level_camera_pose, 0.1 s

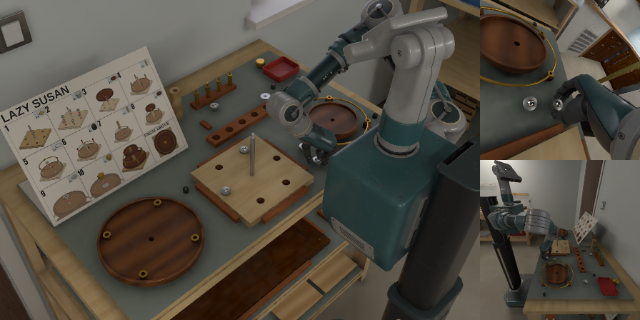R 208 1029 1045, 0 100 0, 100 0 9, 22, tips 15 28 125, 24 64 126, 6 65 126, -10 40 66, -21 39 60. Base. Camera 1066, 0 70 71, 100 0 0
R552757511500600500600500509022t500500500i500500500m500500500r500500500l500500500 B500500500

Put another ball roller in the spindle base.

R552757511500600500600501509005t501516495i499494498m500494497r500500497l501500497
